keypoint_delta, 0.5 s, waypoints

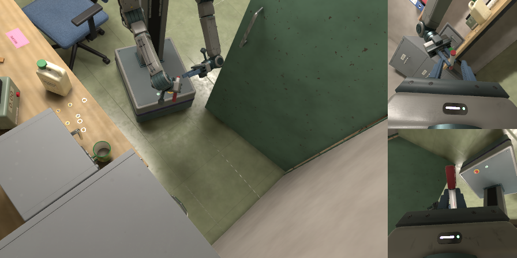R 117 1319 773, 40 86 31, -91 33 26, 16. L 175 1310 861, -79 -14 -60, -45 80 40, 44. Camera 2057, 15 91 39, 99 -16 0

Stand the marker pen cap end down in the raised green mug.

R500500500495502501505498498 L457493469501500499501500499
